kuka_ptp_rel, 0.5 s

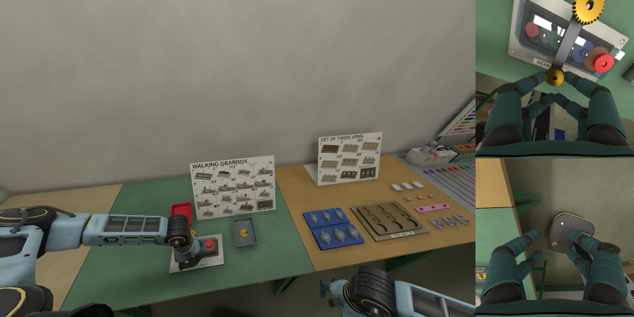R joints 52 76 -101 133 -132 65 49, 261 -255 128, -1 0 -100, -95 -32 1, 41, tips 19 -29 131, 19 28 131, -19 28 131, -19 -29 131. L joints 50 63 -97 119 -126 63 17, 304 226 93, -4 -3 -100, 67 -74 0, 22, tips 19 19 130, 19 -19 131, -19 -5 127, -19 5 127. Torso joints 832. Base. Camera 136 16 780, 74 15 -66, 20 -98 0

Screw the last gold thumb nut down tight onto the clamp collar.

R: PTP_REL {A1 0.06, A2 0.01, A3 0.04, A4 0.03, A5 0.10, A6 0.07, A7 -0.03}
R: GRIP(41.5)
L: PTP_REL {A1 6.83, A2 0.45, A3 -7.69, A4 0.09, A5 -0.02, A6 -0.11, A7 -58.09}
L: GRIP(6.8)
L: SET_thumb({thumb_x 0.1, thumb_y 1.1, thumb_z 0.1})
L: SET_index({index_x 0.0, index_y -1.9, index_z 1.0})
L: SET_middle({middle_x 0.0, middle_y -1.1, middle_z 0.1})
L: SET_ring({ring_x 0.0, ring_y 2.1, ring_z 1.0})
